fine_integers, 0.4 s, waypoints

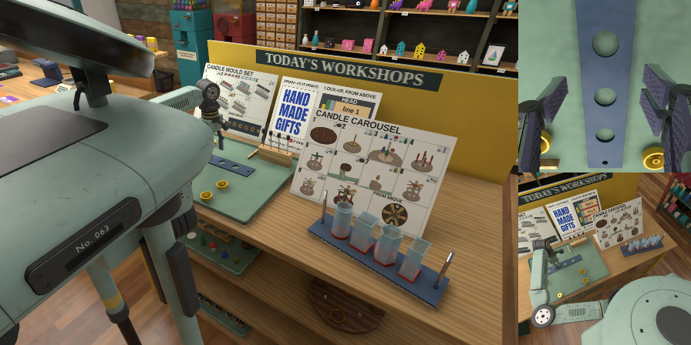R 702 220 53, 0 0 -100, -100 7 0, 74. Base. Camera -120 -442 652, 72 40 -56, 48 -88 -2
70209,21991,5328,21398,-22982,28,7406,0,0,0

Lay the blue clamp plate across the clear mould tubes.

70092,21845,2436,21425,-23002,18,7407,-1,-1,0
